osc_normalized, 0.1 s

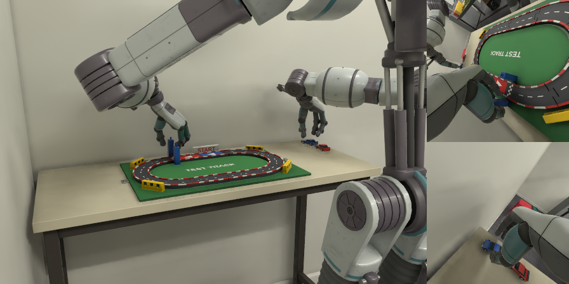R 719 -297 44, 9 1 -100, 21 -98 1, 45, tips 21 26 153, 30 91 155, 6 91 155. L 700 308 60, 44 0 -90, 44 87 22, 29, tips 21 -33 153, 30 -83 154, 5 -83 154. Base. Camera -653 627 418, 91 -33 -25, -34 -94 -1

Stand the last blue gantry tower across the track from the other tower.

[0.000, 0.000, 0.000, 0.000, 0.000, 0.000, 0.24, 0.000, 0.000, 0.000, 0.000, 0.000, 0.000, 0.000, 0.000, 0.000, 0.000, 0.000, 0.050, 0.000, 0.000, 0.000, 0.51, 0.000, 0.000, 0.000, 0.000, 0.000, 0.000, 0.000, 0.000, 0.000, 0.000, 0.000, 0.000]
